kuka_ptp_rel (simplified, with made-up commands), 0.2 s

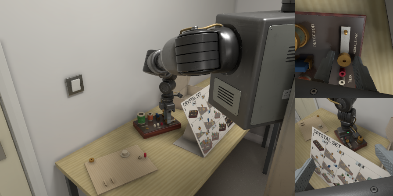R joints 53 52 -38 123 -63 5 -111, 494 -161 401, 25 80 -54, 97 -21 14, 110. L joints 73 2 -111 45 -63 3 -135, 602 128 64, 0 0 -100, -100 2 0, 35. Torso joints 892. Base. Camera -420 532 709, 87 -25 -42, -29 -96 -3

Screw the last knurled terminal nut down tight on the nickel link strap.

R: PTP_REL {A1 0.04, A2 -0.06, A3 -0.04, A4 -0.07, A5 -0.03, A6 -0.02, A7 -0.02}
L: PTP_REL {A1 1.02, A2 0.97, A3 0.68, A4 2.36, A5 -0.91, A6 -0.53, A7 0.95}
